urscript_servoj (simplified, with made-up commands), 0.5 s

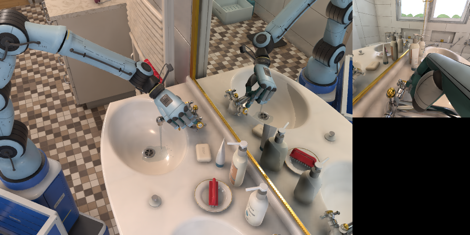R joints 56 6 17 103 96 -40 -31, 532 -658 930, 25 -53 -81, -68 -69 24, 0, tips 25 52 96, 20 57 148, 7 52 88, -12 48 79, -26 46 71. Camera -301 -926 1822, 66 26 -71, 38 -93 0
servoj([0.9811, 0.0970, 0.2940, 1.7968, 1.6821, -0.7035, -0.5422])
rq_move(255)
set_thumb([0.025, 0.052, 0.096])
set_index([0.020, 0.057, 0.148])
set_middle([0.007, 0.052, 0.088])
set_ring([-0.012, 0.048, 0.079])
set_little([-0.026, 0.046, 0.071])

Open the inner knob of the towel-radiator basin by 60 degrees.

servoj([0.9857, 0.0946, 0.3072, 1.8097, 1.6660, -0.7000, -0.5230])
set_thumb([0.025, 0.053, 0.096])
set_index([0.020, 0.056, 0.148])
